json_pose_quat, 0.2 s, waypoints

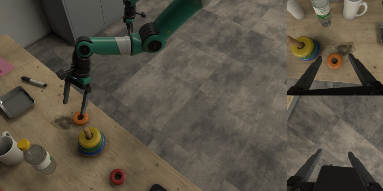R 373 -234 797, 1 0 -100, 0 -100 0, 80. L 462 469 1001, 21 48 -85, 91 -41 0, 80. Base. Camera 125 891 1719, 9 -58 -81, -99 -15 0
{"right": {"position": [0.373, -0.234, 0.797], "rotation": [0.001, 1.000, 0.000, 0.006], "gripper": 0.080}, "left": {"position": [0.462, 0.469, 1.001], "rotation": [0.148, -0.808, -0.523, -0.227], "gripper": 0.080}, "base": [0.000, 0.000, 0.000]}

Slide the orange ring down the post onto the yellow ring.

{"right": {"position": [0.374, -0.235, 0.772], "rotation": [0.000, 1.000, 0.000, 0.000]}, "left": {"position": [0.462, 0.469, 0.977]}}
